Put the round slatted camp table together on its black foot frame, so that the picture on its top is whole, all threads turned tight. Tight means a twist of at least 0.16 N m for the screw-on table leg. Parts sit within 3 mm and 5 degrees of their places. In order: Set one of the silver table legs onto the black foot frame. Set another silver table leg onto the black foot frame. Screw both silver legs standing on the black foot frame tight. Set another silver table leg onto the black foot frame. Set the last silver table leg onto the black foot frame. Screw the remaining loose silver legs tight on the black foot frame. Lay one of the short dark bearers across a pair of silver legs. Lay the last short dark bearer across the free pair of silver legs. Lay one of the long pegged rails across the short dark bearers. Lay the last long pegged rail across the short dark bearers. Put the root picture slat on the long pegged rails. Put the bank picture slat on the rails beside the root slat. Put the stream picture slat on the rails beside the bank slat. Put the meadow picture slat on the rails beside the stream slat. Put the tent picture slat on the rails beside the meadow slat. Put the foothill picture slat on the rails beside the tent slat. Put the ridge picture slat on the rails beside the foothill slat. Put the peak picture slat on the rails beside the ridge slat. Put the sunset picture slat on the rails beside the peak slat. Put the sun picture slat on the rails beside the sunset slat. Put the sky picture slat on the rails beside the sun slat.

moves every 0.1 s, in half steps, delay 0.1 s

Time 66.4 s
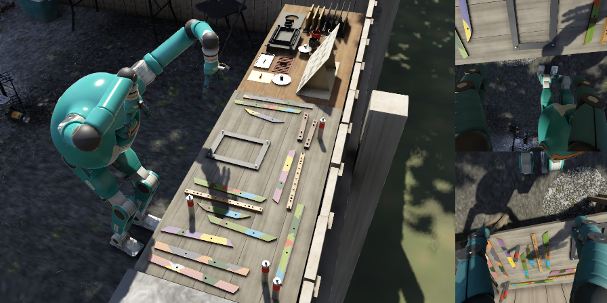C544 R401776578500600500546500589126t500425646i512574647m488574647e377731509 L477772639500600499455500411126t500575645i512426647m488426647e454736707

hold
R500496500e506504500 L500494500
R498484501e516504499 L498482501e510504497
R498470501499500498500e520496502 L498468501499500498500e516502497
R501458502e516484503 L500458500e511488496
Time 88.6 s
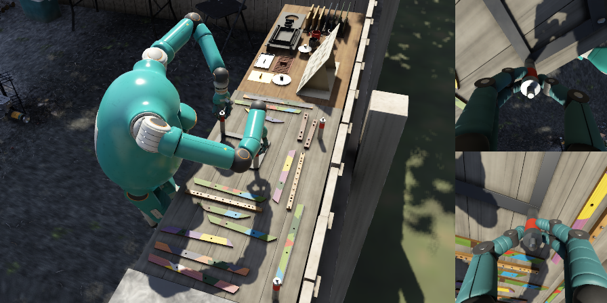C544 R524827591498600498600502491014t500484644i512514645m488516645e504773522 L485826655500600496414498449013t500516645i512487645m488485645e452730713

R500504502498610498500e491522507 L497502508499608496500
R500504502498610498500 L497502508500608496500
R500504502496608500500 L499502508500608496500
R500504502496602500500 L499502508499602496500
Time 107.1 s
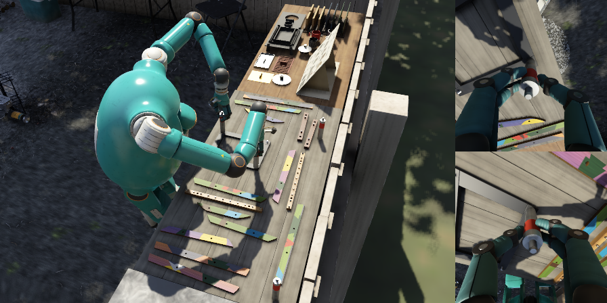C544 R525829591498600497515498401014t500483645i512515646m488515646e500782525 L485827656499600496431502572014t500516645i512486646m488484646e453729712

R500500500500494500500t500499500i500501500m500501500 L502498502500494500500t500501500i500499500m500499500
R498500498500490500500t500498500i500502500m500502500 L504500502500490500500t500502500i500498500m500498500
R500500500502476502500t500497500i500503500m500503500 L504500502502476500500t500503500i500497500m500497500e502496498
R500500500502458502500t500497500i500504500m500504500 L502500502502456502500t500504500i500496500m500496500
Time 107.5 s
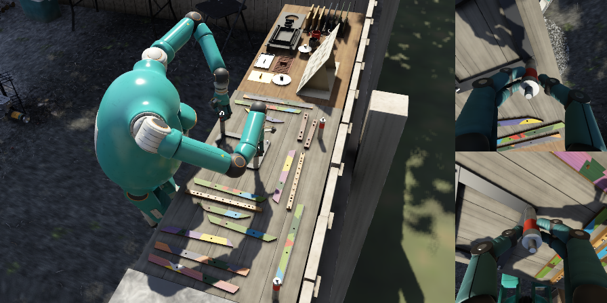C544 R524829591498600497522498402019t500480645i512517646m488517646e500782525 L485827656499600496426502568019t500518645i512483646m488482646e453729713

R500500500502432502500t500495500i500506500m500505500e511478491 L502500500502432502500t500506500i500494500m500496500
R500500500502412502500m500505500 L500500500501412504500m500497500
R502498500502402502500t500498500 L500500500501402504500
R500500500502398502500 L500500500501400504500m500499500e498502502
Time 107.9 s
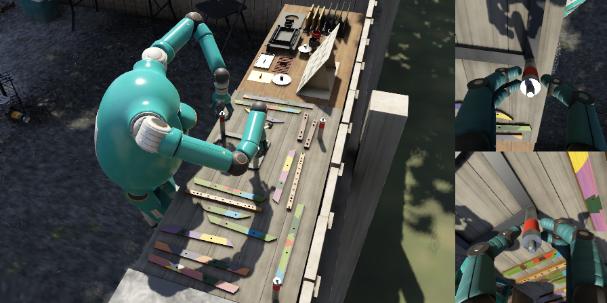C544 R525829591497600497570500429029t500476645i512522646m488522646e502778524 L485827656499600496402500518030t500524645i512477646m488478646e453730713

R500500498504400502500 L498500500501400504500
R500500500504400502500 L500498500501400504500
R500500500502398502500 L500500500501400504500
R500498500502398502500 L500500500501400504500e498502502
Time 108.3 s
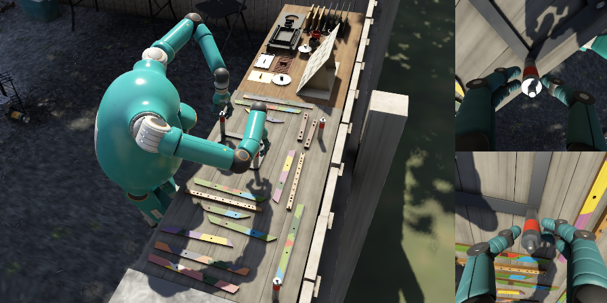C544 R524829591498600498600502498030t500476645i512523646m488523646e504774522 L485827656499600496417497445031t500525645i512476646m488477646e452731713

R500500500502400502500 L500500500501402504500
R500500500502400502500e510476497 L502500500501402504500
R500500498501398504500 L500500500501400504500
R502498500501400504500 L498500500501400504500e498502502
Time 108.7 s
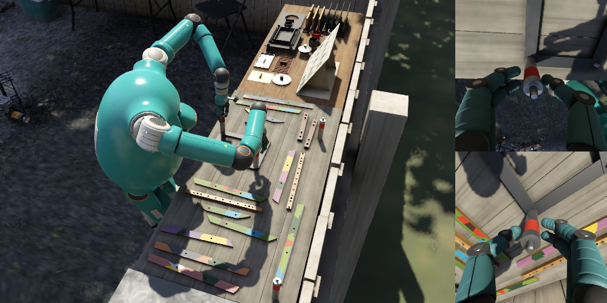C544 R524829591498600497573504568030t500476645i512523646m488523646e506769522 L485827656499600496477495403031t500525645i512476646m488477646e452732714

R502498500504400502500 L500500500501400504500
R500500500504398502500 L502500500503400504500
R500500500502400502500 L500500500503402504500
R500500500502400502500 L500500500501402504500e498502502
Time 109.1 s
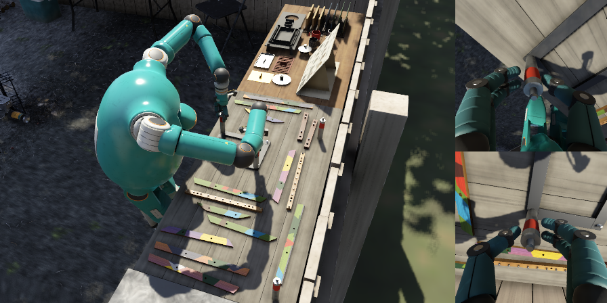C544 R524828591497600498504502600030t500476645i512523646m488523646e507766521 L485827656499600496551497414031t500525645i512476646m488477646e451733714

R500500500502400502500 L500500502501400504500
R500500500502400502500 L500500500501400504500
R500500500502398502500e504482500 L500500500501400504500
R500500500502406502500 L500500500501408504500
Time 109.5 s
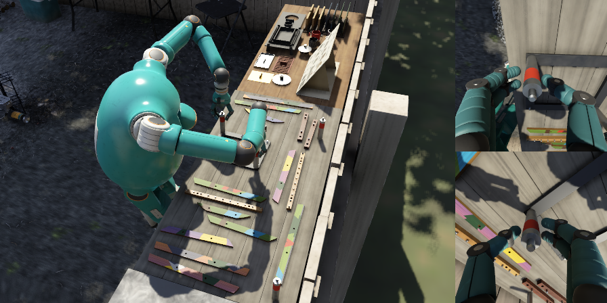C544 R524829591497600497434500575030t500476645i512523646m488523646e508763521 L485827656499600496596500473031t500525645i512476646m488477646e451734715

R500500500502442502500 L500500500502444502500
L500500500500480500500
hold
R500500500500500500500
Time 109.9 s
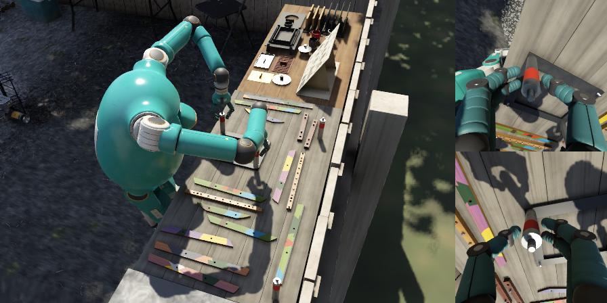C544 R525829591497600498412499547030t500476645i512523646m488523646e508761521 L485827657500600496600501508031t500525645i512476646m488477646e450735715

R500500500
Rt500504500i500497500m500496500 Lt500496500i500503500m500504500
R500500500500502500500t500512500i500489500m500489500 L500500498500502500500t500488500i500511500m500512500
Rm500489500
R500500500500504500500t500503499i500499500m500498500 L500500500500504500500t500498499i500501500m500501500
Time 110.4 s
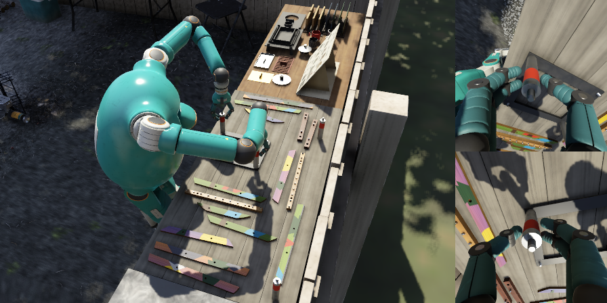C544 R525829591497600498412499547023t500480646i512520646m488520647e508761521 L485827656499600496600501507024t500521646i512480646m488481647e450735715

R498500500500504500500t500512494i500494497m500493496 Lt500489494i500504497m500507496
R498500500500504500500t500523487i500485493m500483492 L498502500500504500500t500477487i500513493m500516491
R498500502500514500500t500530482i500479490m500478489 L498500500500514500500t500470483i500520491m500522489
R498498502498550498500 L496498500500550498500i500517492e504490497
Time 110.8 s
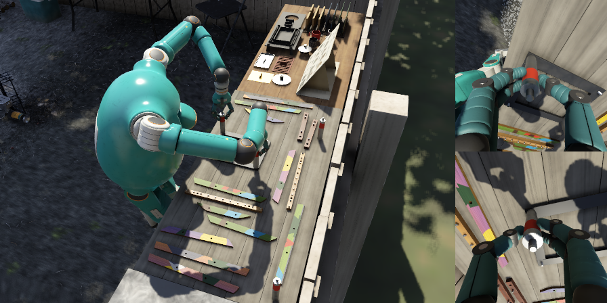C544 R525829591497600498413499550015t500483645i512516645m488516646e508761521 L485827656500600496600501504015t500517645i512486644m488484646e450735715

R498498502498586498500t500530483i500478490m500477489 L496498500499586496500t500470484i500518492m500524489
R498496502498604498500t500529484m500477490 L496498500499602496500
R498496502498608498500 L496498501499604496500
R498498504499608496500e498508502 L496498501499606496500m500523490e502490498
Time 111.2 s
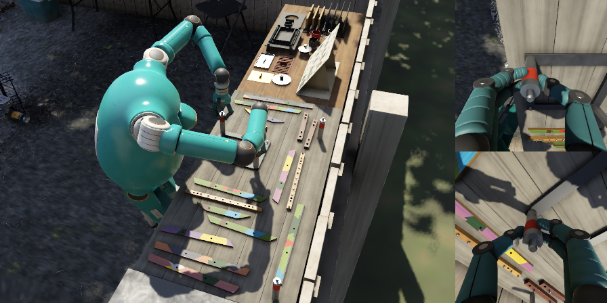C544 R525829591497600497452501588013t500484644i512515645m488515645e508763521 L486827656500600496588498452014t500517644i512487644m488485645e451734714

R498498504497606496500 L496498501499606496500
R500498504496606498500 L496498501499606496500
R500498504498608498500 L496498503499606496500
R500498502499608496500 L496498503499606496500e500486500
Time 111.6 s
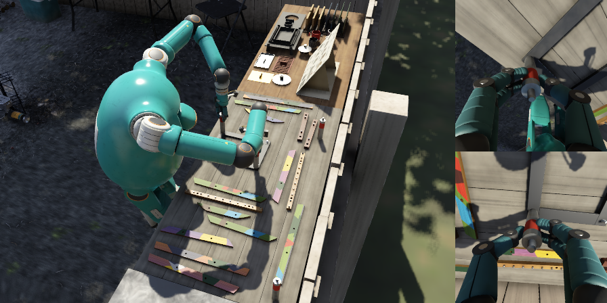C544 R524829591497600497531504595013t500484644i512515645m488514645e507766521 L486827656499600496527496404014t500517645i512488644m488485645e452733714

R502498502497606496500 L496498503499606496500
R502498502496608498500 L495498505499606496500
R502498502498608498500 L495498505499606496500
R502498502498606498500e494514503 L497498506499606496500e498490500
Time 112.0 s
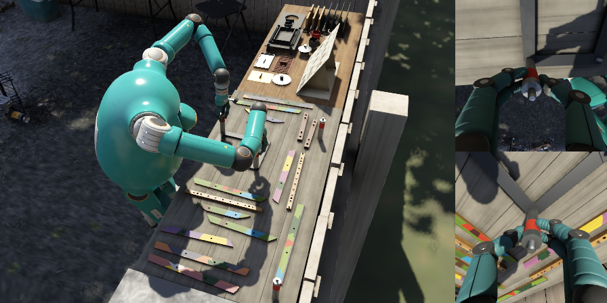C544 R524829591497600497591504542013t500484644i512515645m488514645e505771522 L485827656499600496450496414014t500518645i512488644m488485645e453732713

R502498502496602498500 L497498506499602496500
R502498502496582498500 L499498506499582496500
R502498500498562498500 L499498506498564498500
R502498500498552498500 L499498506498554498500e498490500
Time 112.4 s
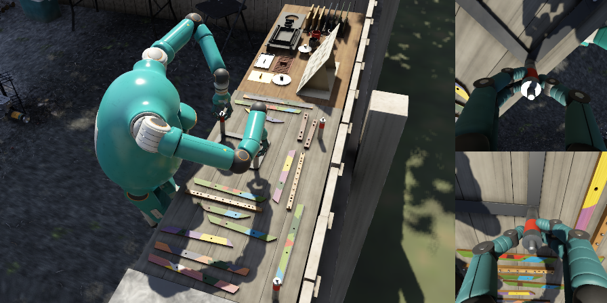C544 R524829591497600497596502471013t500484644i512515645m488514645e503774523 L485827656499600496405498468014t500517645i512487645m488485645e453731713

R502498500498548500500 L499500506500548498500i500520491
R502498500500530500500 L501500506500532498500
R502498500500510500500 L501498504500512500500
hold
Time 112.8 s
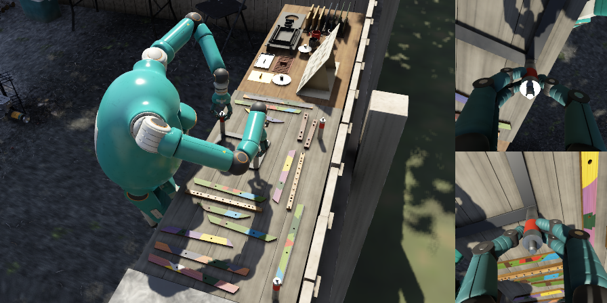C544 R524829591497600498581501442013t500484644i512515645m488514645e502777523 L485827656499600496400499500014t500516644i512485645m488486645e453730713

Li500522490m500521491
L500500500500500500500
hold
hold
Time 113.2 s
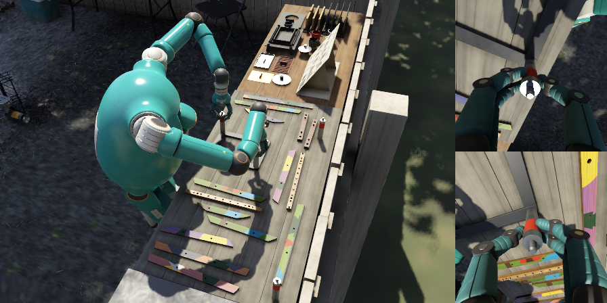C544 R524829591497600498581501442013t500484644i512515645m488514645e502777523 L485827656499600496400499500014t500516644i512485645m488485645e453730713

hold
Rt500526487i500482493m500481492 L502500502t500475487i500519491m500519492
R502498498500500500500t500512495i500492497m500492497 L501500504t500489495i500508497m500508497
R502498498500498500500t500499500i500501500m500501500 L501500504500500500500t500501500i500499500m500499500
Rt500498500i500502500m500502500 L501500504502498500500t500502500i500498500m500498500
R502498500498498500500t500498500i500503500m500503500 Lt500502500i500497500m500497500
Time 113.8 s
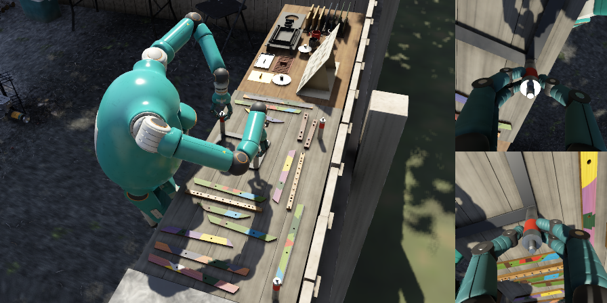C544 R524829591497600498582501443017t500481645i512516645m488515646e502777523 L485827656499600496400499500017t500518645i512484645m488484645e453730713

Rt500498500i500504500m500504500 L502500502500500500500t500503500i500497500m500496500
Rt500492500i500510501m500510501 Lt500509500i500491500m500490500
Rt500490500m500510501 Lt500510500i500491501m500491501
Rt500493500i500507501 Lt500507500m500493501
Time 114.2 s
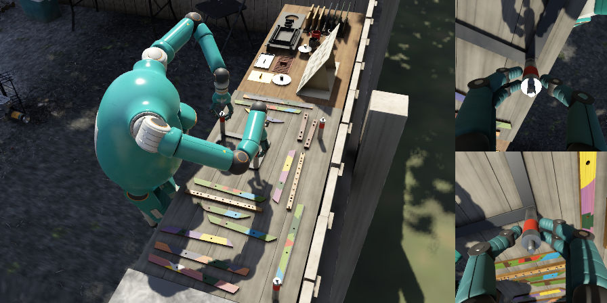C544 R525829591498600497582500443030t500476645i512522646m488522646e503776523 L485827657499600496400499499030t500524645i512478646m488478645e453730713

Rt500499500i500502501m500502500 Lm500496501
R500482500t500493500i500509500m500508500
R500456500t500492500i500509500m500509500e510476497
R500426498t500493500e523444493 Li500499500
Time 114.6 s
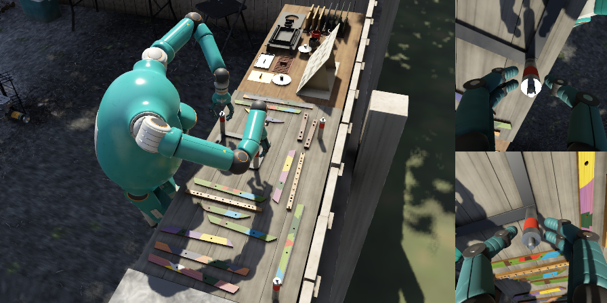C544 R525826591498600497582500443044t500468645i512530646m488530647e503776523 L485827656499600496400499499039t500529645i512473646m488473647e453730713

R500402496e530414488
R512414467500496500500e522424467
R529450427500490502500e506458436
R539484400502482502500e492484416
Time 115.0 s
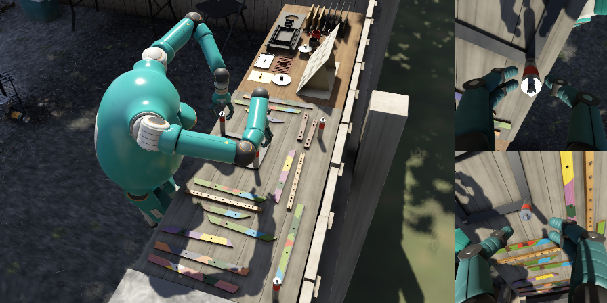C544 R527808586498600497584500445054t500464645i512535646m488535647e508761519 L485827657499600496400499499040t500529645i512472646m488472647e453730713

R542498388502474500500 L500498498
R541504384500468500500
R537508384500466500500
R534506385500466500500
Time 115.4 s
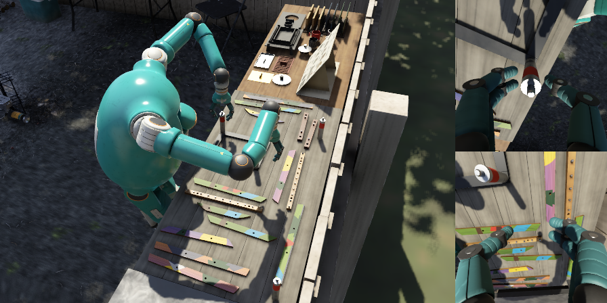C544 R535808561498600498593501464054t500464645i512535646m488535647e505758499 L485827656499600496400499499040t500529645i512472646m488472647e453730713

R530506385500466498500
R525508382500466498500
R521508382500466500500
R519506379500466500500e454476434
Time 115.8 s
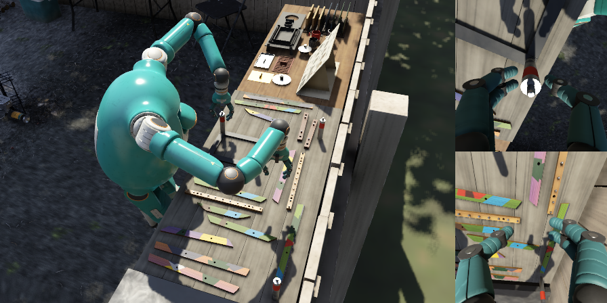C544 R542809535499600498599500489054t500464645i512535646m488535647e496756481 L485827656499600496400499499040t500529645i512472646m488472647e453730713

R517506379500466500500e453474438
R513508379500464498500e451484443
R507510378500464500500e450492449
R503504379500466500500e451484454
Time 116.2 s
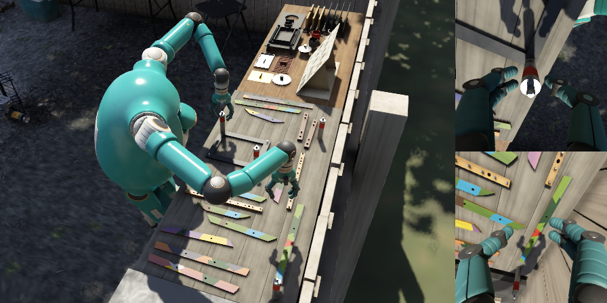C544 R545811508500600498599500515054t500464645i512535646m488535647e486752467 L485827656499600496400499499040t500529645i512472646m488472647e453730713

R499508379500466500500
R497508379500464498500
R495506380500464498500
R489508380500466500500
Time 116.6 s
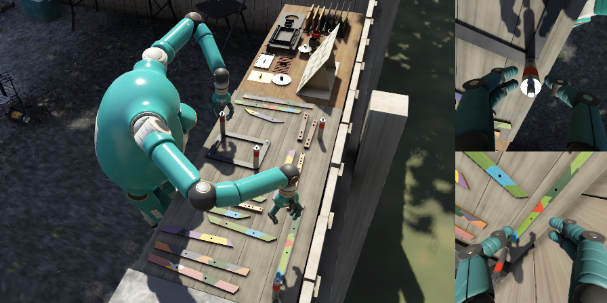C544 R544812482501600499591500541054t500464645i512535646m488535647e476748458 L485827656499600496400499499040t500529645i512472646m488472647e453730713

R485508379500466500500
R483508379500466500500
R479508380500466500500
R476506384500468500500
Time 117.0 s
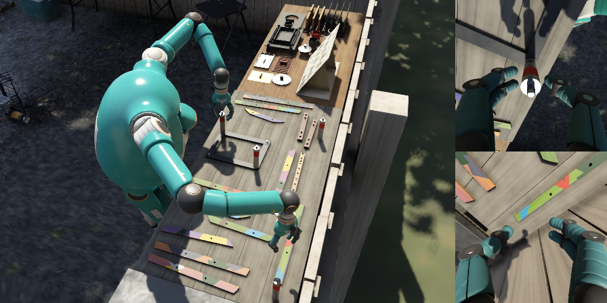C544 R541814455500600500578500563054t500464645i512535646m488535647e468745453 L485827656499600496400499499040t500529645i512472646m488472647e453730713

R475506392500474500500
R477506410498482500500
R482504435
R489502460
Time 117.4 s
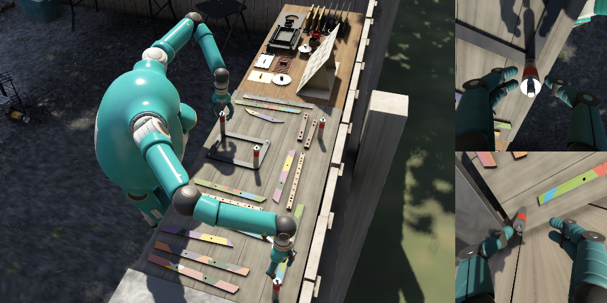C544 R536815433500600501566499575054t500464645i512535646m488535647e465745451 L485827656499600496400499499040t500529645i512472646m488472647e453730713

hold
hold
R500500500
Rt500501500i500499500m500499500
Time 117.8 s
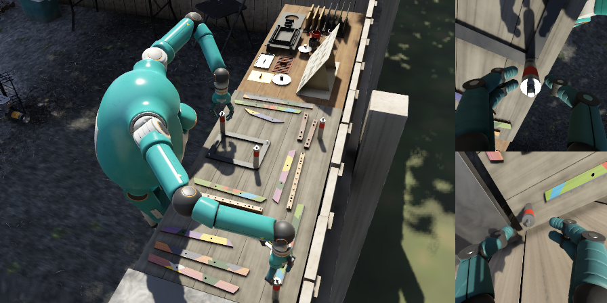C544 R535815430500600500566500575054t500464645i512535646m488535647e464745451 L485827656499600496400499499040t500529645i512472646m488472647e453730713

R496506498t500505500i500495500m500495500
R493518495e498498500
R493530495t500505500i500495500m500495500
R496538498t500505500i500495500m500495500
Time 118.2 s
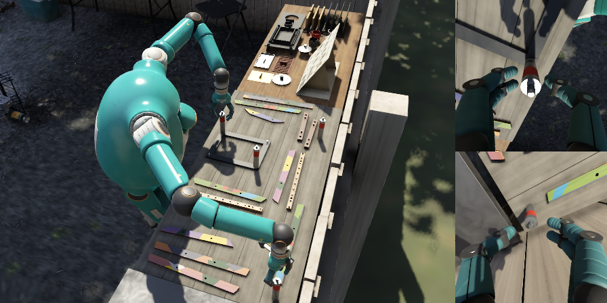C544 R534818429500600500566500575047t500468645i512531646m488531647e464745451 L485827656499600496400499499040t500529645i512472646m488472647e453730713

R496548500t500501500i500499500m500499500
R500542500t500510498i500493499m500492499
R500532500t500501500i500499500m500499500
R500526500t500509498i500493499m500492498
